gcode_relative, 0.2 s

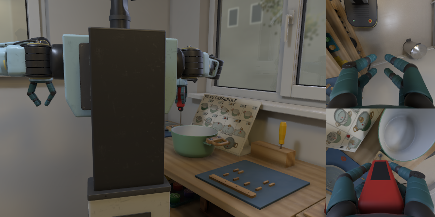R 578 -381 253, -1 0 -100, -87 50 1, 35, tips 18 -26 130, 19 25 130, -19 25 131, -19 -26 131. L 355 280 291, 0 0 -100, -1 100 0, 16, tips 19 16 131, 19 -16 131, -19 -16 131, -19 16 131. Base. Camera -795 90 446, 95 -26 -16, -26 -97 1

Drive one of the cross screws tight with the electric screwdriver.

T1 G91 G1 X0.5 Y0.4 Z0.0 A0.0 B0.0 C0.0 S20.2
T2 G91 G1 X0.0 Y0.0 Z0.0 A0.0 B0.0 C0.0 S15.9
